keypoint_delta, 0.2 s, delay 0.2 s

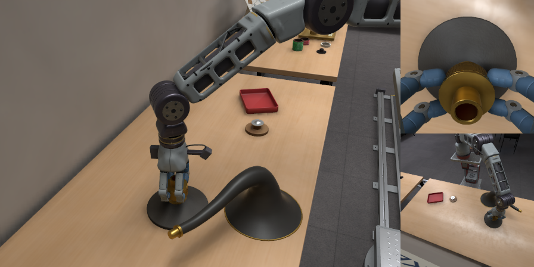R -76 619 697, 0 100 1, -9 1 -100, 43, tips 19 -30 132, 18 29 131, -18 28 130, -18 -28 131. Camera 677, -1 54 84, 100 2 0

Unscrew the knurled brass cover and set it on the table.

R501499500461500471538500527t500517492i500474487m500473485r500528484
